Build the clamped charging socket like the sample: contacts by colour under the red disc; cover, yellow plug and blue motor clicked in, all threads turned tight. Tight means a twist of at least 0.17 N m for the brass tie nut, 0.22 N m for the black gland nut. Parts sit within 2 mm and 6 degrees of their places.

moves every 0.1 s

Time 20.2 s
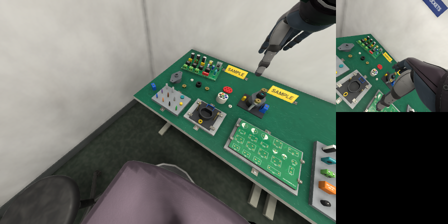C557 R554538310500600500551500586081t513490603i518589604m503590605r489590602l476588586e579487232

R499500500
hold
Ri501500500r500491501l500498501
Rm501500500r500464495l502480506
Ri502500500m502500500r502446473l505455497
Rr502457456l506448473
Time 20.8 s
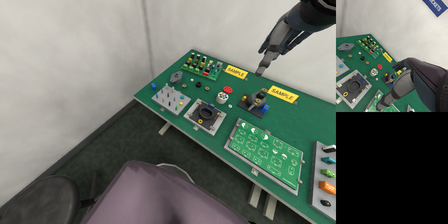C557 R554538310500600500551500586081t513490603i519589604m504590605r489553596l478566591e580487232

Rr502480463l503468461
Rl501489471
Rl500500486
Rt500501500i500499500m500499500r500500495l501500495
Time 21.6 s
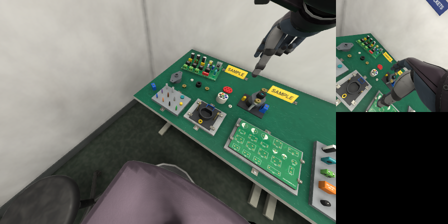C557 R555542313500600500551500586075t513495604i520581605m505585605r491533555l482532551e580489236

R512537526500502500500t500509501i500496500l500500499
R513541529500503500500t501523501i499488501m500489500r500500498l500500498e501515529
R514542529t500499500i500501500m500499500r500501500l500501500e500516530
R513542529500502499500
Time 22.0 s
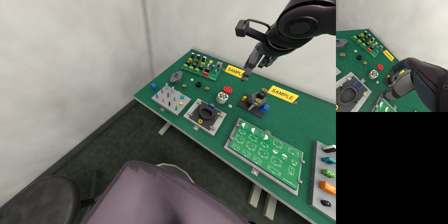C557 R561558324499600499554501584053t513510606i519574606m505576605r492533554l482533549e581495247

R513541528501502499500r500500501l500500501
R513542529501503499500e508534531
R514542529501503500500
R514542530501503500500
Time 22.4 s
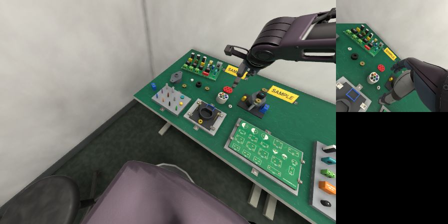C557 R567575335500600500557500582070t513498605i520581605m505580605r492534555l482533550e583507260

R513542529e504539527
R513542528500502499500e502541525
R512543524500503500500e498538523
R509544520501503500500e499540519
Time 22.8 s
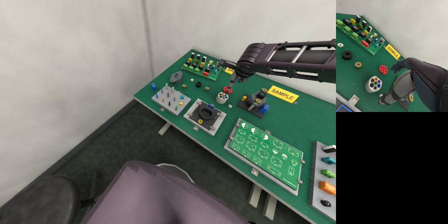C557 R572593347500600499560501580070t513498605i520581605m505580605r492534555l482533550e583523270

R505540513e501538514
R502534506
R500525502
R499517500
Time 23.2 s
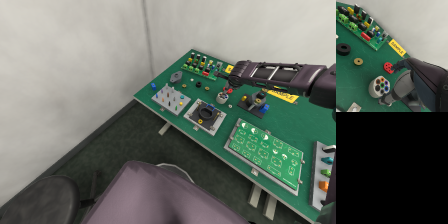C557 R574607350500600500561500579070t513498605i520581605m505580605r492534555l482533550e584535274

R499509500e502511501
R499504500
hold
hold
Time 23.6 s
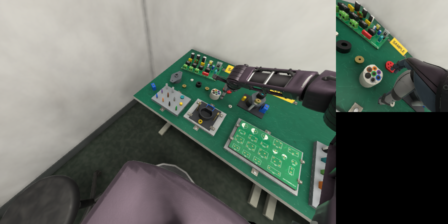C557 R574610350500600500561500579070t513498605i520581605m505580605r492534555l482533550e584538274

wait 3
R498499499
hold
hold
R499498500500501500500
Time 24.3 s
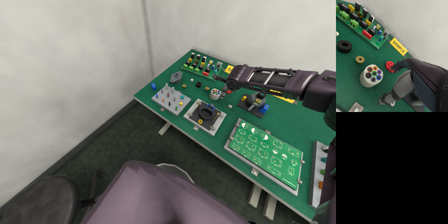C557 R574610350500600500561500579070t513498605i520581605m505580605r492534555l482533550e584538274

R498491501
R495485503500501499500
R488484510500502499500e492500506
R481489516500503500500e486508512
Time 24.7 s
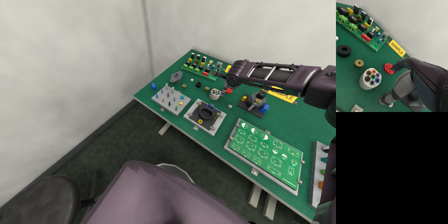C557 R572606352501600500562499578070t513498605i520581605m505580605r492534555l482533550e583537275

R482501516e483510514
R487511511500502500500e486511511
R493514505
R496512502
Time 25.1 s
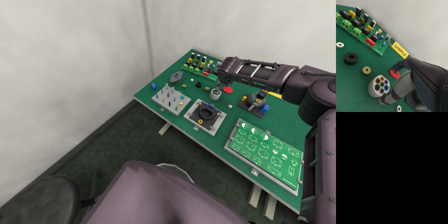C557 R567608357500600500565500576070t513498605i520581605m505580605r492534555l482533550e577541280

hold
R499502500
hold
hold
R500507499
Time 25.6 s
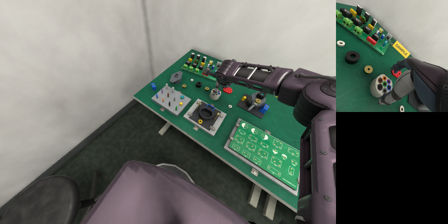C557 R567610357500600500565500576070t513498605i520581605m505580605r492534555l482533550e577543280

R500514499
R499516500
R499512500
R499506499
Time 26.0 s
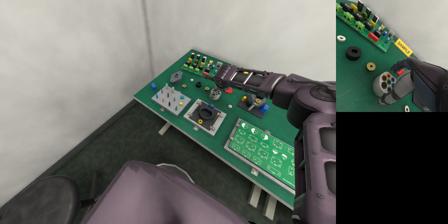C557 R567616357500600500565500576070t513498605i520581605m505580605r492534555l482533550e576546281

hold
hold
hold
Rt500504500i500495500m500495500
hold
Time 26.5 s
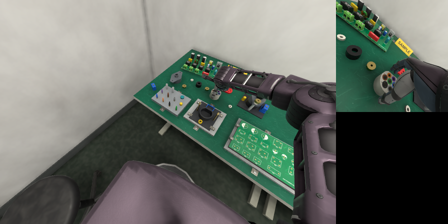C557 R567616357500600500565500576066t513500605i520578605m505578605r492534555l482533550e576547281

Ri500495500m500495500
Rt500503500i500495500m500495500
Rt500503500i500495500m500495500
Rt500503500i500495500m500495500
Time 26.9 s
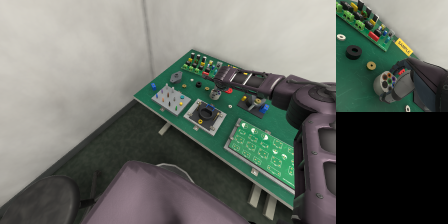C557 R567616357500600500565500576056t513504605i520572605m505572605r492534555l482533550e576547281

Rt500503500i500495500m500495500
Rt500503500i500495500m500495500
Rt500503500i500495500m500495500
Rt500503500i500495500m500495500
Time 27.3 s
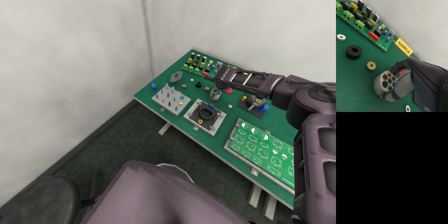C557 R567616357500600500565500576047t513506605i520566605m505566605r492534555l482533550e576547281

Rt500498500i500495500m500495500
Rt500502500i500499500m500499500
Rt500510500i500497500m500497499r500500499l501500499
Rt501519498i500495499m500495498r500500497l501500498
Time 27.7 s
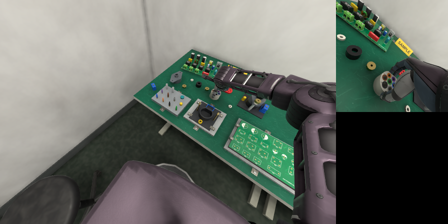C557 R567616357500600500565500576045t513507605i520565606m505565605r492533555l482533550e576547281

R499494500t501520498i499493499m500493498
R499485500t501519497i499490498m500490497l501500498
R499472500i499489498m500489497r500500498l501500498
R499459499r500500498e502473496
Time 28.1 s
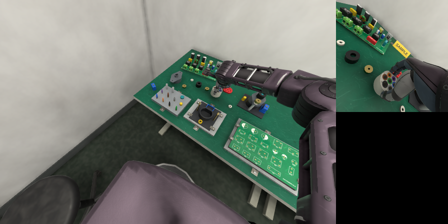C557 R567609357500600500565500576044t513508604i520564605m505564605r492533552l483533547e577544280

R498451498t501519498r500500498l500500498
R496447495
R490454485r500500498l500500498
R482466471
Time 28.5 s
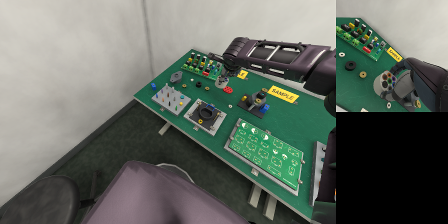C557 R564589353500600500565500576044t513508605i520564605m506564605r492533550l482533545e579531276

R475480459500499500500e510471482
R472491454m499491498r500501498l500501499e504468483
R471499452499498500500e500471486
R470502451e495471488
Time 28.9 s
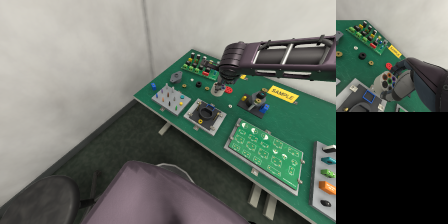C557 R553586335500600501563499578044t513508605i520564605m505564605r492534548l482534544e581519270

R474510456499499500500e493481494
R478524464e494497503
R485534477499499500500e497512510
R492534489e498518512
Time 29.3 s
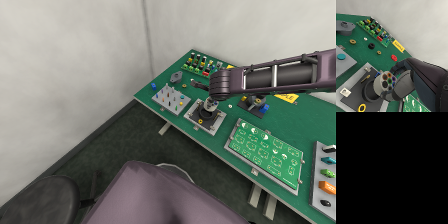C557 R546596322501600500562499578044t513508605i520564605m505564605r492534548l482534544e579516270

R497528497e499517510
R499520499
R499512500
hold
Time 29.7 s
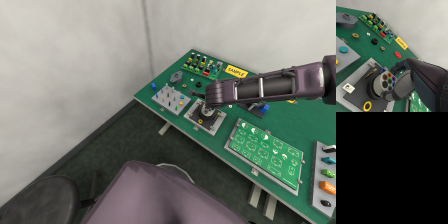C557 R546603322501600500562500578044t513508605i520564605m505564605r492534548l482534544e579522273

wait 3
R499500499
R499501499
R499503499
R499504500
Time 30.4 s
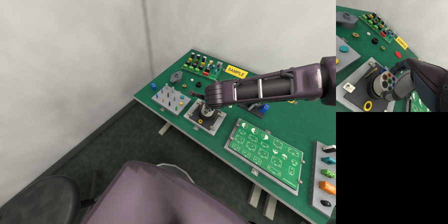C557 R546604322500600500562500578044t513508605i520564605m505564605r492534548l482534544e579522273

R499505500
R499505500
R499505500
R499505500
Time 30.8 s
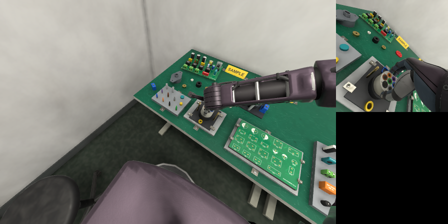C557 R546606322500600500562500578044t513508605i520564605m505564605r492534548l482534544e579524274

R499505500
R499505500
R499505500
R499505499
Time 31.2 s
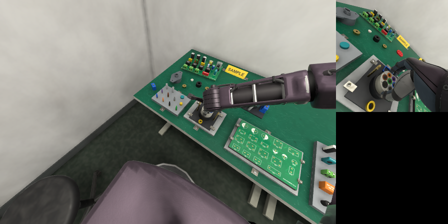C557 R546609322500600500562500578044t513508605i520564605m505564605r492534548l482534544e579526275

R499505499
R499505499
R499505500
R499505500
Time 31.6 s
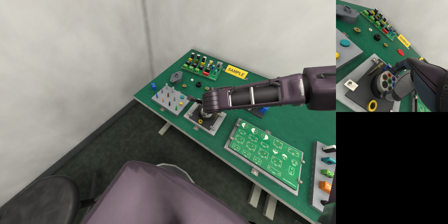C557 R546611322500600500562500578044t513508605i520564605m505564605r492534548l482534544e579528276

hold
R499502499500499500500
hold
hold
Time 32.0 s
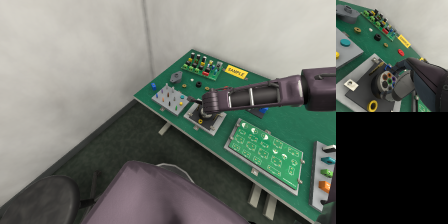C557 R546611322501600501562499579044t513507605i520564605m505564605r492534548l482534544e579528276

R499500500500500500500
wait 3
Rt500517498i499492499m501492498r500501500l500501499
Rt500507500i500497500m500497500
Rt500499500i500501500m500501500r500499500l500500501
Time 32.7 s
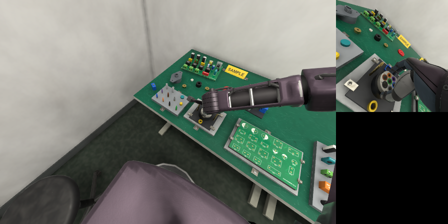C557 R546611322501600501562499579045t513507605i520564605m505564605r492535548l482535543e579528276

Rt500497500i500503500m499503500r500499500l500499501
Rt500496500i500505500m500505500
Rt500493500i500512500m500512500r500500503l500500501
Rt500496500i500513500m500513500l500500501
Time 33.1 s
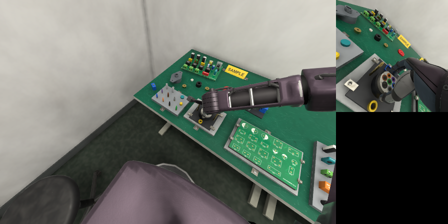C557 R546611322501600501562499579059t513501605i520573606m505572605r492534549l482534544e579528276

Rt500501500i500508500m500512500r500499503l501499504
R499499500t500503500i500501500m500503500r500501504
R499492500i500498500m500498500l500500503
R499482499r500501503l500500502
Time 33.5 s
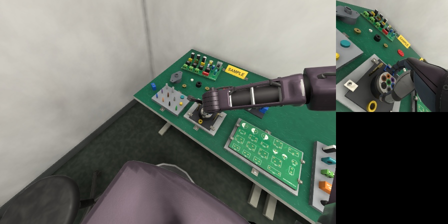C557 R546610322501600500562499579062t513503605i520576605m505577605r492534554l482533548e579528275

R499470499
R499460499l500500501e502472486
R499462500l500500501e501472486
R499470500499500500500e500479489
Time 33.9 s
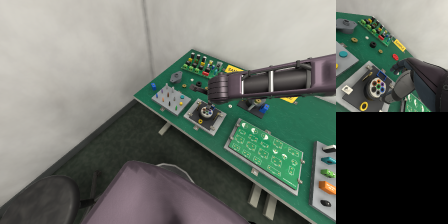C557 R546595322501600501561499579061t513503605i520576605m505576605r492534555l482533550e580518271

R499482500
R499493500
hold
hold
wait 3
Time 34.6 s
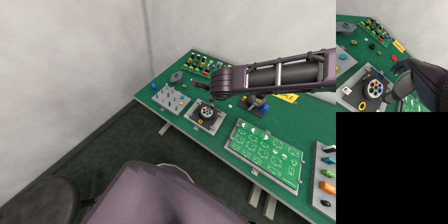C557 R546592322500600500562500579061t513503605i520576605m505576605r492534555l482533550e580515269

R499501500
hold
R499500500
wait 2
B500500508
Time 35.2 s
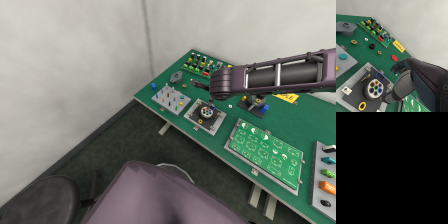C557 R546593322500600500562500579061t513503605i520576605m505576605r492534555l482533550e580516269

B500500523
B500500542
B500500556
B500500563
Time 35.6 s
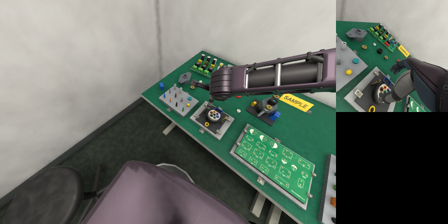C557 R546593322500600500562500579061t513503605i520576605m505576605r492534555l482533550e580516269

B500500563
B500500553
B500500538
B500500518
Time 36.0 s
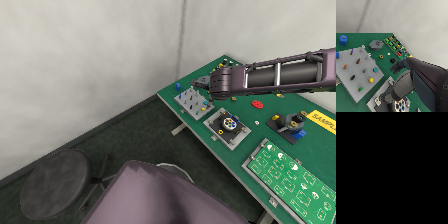C557 R546593322500600500562500579061t513503605i520576605m505576605r492534555l482533550e580516269

hold
hold
hold
hold
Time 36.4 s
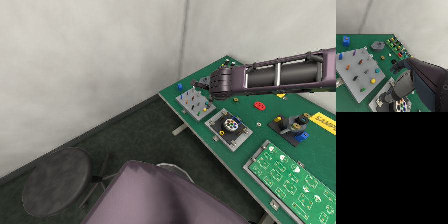C557 R546593322500600500562500579061t513503605i520576605m505576605r492534555l482533550e580516269

hold
Rt500499500i499501500m500496499
Rt500495500i497506500m499482494
Rt500490499i495510499m499468479
Rt500489499i494511499m500468466
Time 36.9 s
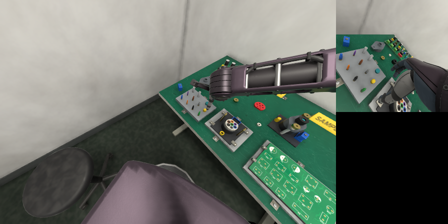C557 R546593322500600500562500579059t513498605i517582605m503557598r492534555l482533550e580516269

Rt500491499m502479466
hold
hold
Rm500499497
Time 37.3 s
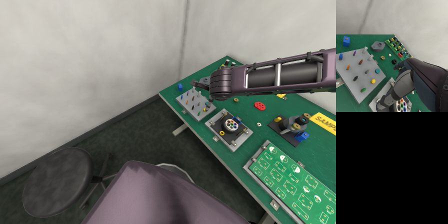C557 R546593322500600500562500579060t513490603i513589604m505537564r492534555l482533550e580516269

Rm500500498
Rt500504501i500497501
R496501500500498500500t500517501i500483501
R493503500500495500500i500483501
R489506500500491500500t500512500i500487500
